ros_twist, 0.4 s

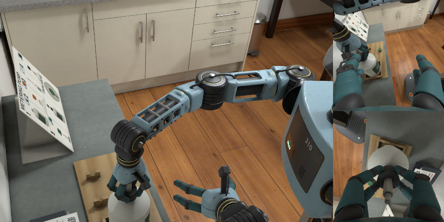R 571 14 229, 0 0 -100, 82 57 0, 20, tips 19 -18 129, 19 18 130, -19 22 130, -19 -22 130. L 383 104 362, 22 -81 -54, -98 -18 -12, 112, tips 19 66 131, 19 -66 131, -19 -66 131, -19 66 131. Base. Camera 535 653 1092, -6 -75 -66, -100 3 6

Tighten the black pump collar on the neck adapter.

right_twist: {linear: {x: 0.000, y: 0.000, z: 0.000}, angular: {x: 0.00, y: 0.01, z: -1.25}}
right_gripper: {position: 0.005}
right_thumb: {thumb_x: 0.000, thumb_y: 0.000, thumb_z: 0.000}
right_index: {index_x: 0.000, index_y: -0.006, index_z: -0.006}
right_middle: {middle_x: 0.000, middle_y: -0.006, middle_z: -0.005}
right_ring: {ring_x: 0.000, ring_y: 0.005, ring_z: -0.005}
left_twist: {linear: {x: 0.001, y: 0.000, z: 0.000}, angular: {x: 0.00, y: 0.00, z: 0.00}}
left_gripper: {position: 0.112}
left_thumb: {thumb_x: 0.000, thumb_y: 0.000, thumb_z: 0.000}
left_index: {index_x: 0.000, index_y: 0.000, index_z: 0.000}
left_middle: {middle_x: 0.000, middle_y: 0.000, middle_z: 0.000}
left_ring: {ring_x: 0.000, ring_y: 0.000, ring_z: 0.000}
cmd_vel: {linear: {x: 0.000, y: 0.000}, angular: {z: 0.000}}
